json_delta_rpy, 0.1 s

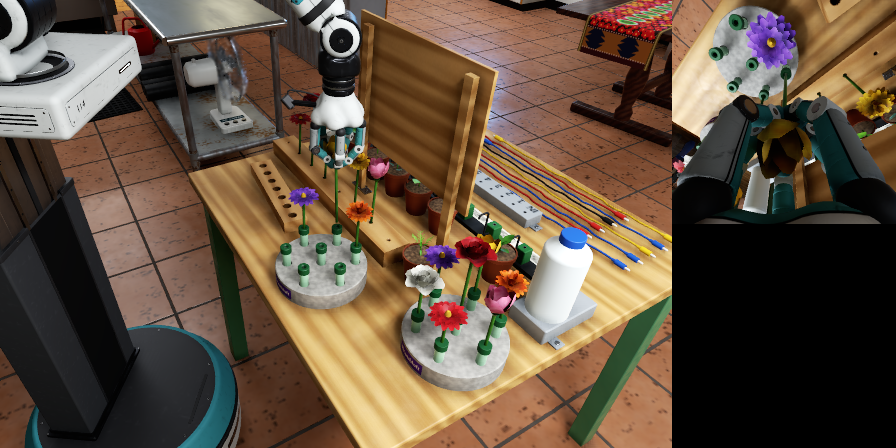R 603 54 1055, -1 -2 -100, 87 49 -2, 1, tips 0 -9 143, 8 -4 142, 6 6 142, -5 6 142, -8 -2 142. Base. Camera 669 -820 1578, -6 79 -61, 100 8 1

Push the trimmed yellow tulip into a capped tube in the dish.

{"arm": {"position": {"x": 1.1, "y": -0.8, "z": -4.8}, "grip": 0.00, "little": {"little_x": 1.0, "little_y": -0.8, "little_z": -0.1}}}
